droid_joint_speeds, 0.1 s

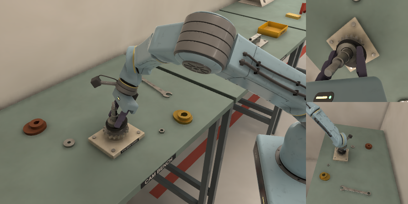R joints -26 55 -59 104 71 73 49, 639 -48 85, 41 28 -87, 57 -82 0, 45. Torso joints 535. Camera 394 638 639, 14 -80 -58, -99 -17 0

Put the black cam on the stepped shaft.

[0.00, 0.02, 0.01, 0.00, 0.05, -0.02, -0.02, 0.23, -0.001]
